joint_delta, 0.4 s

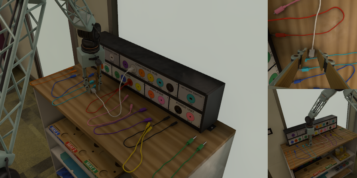R joints 58 37 104 8 35 -49, 473 -655 38, 11 -3 -99, 26 97 0, 41. Torso joints 49. Base. Camera -547 -4 817, 61 -57 -56, -69 -73 0

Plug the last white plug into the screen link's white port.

R500509502502487498500 B500500500
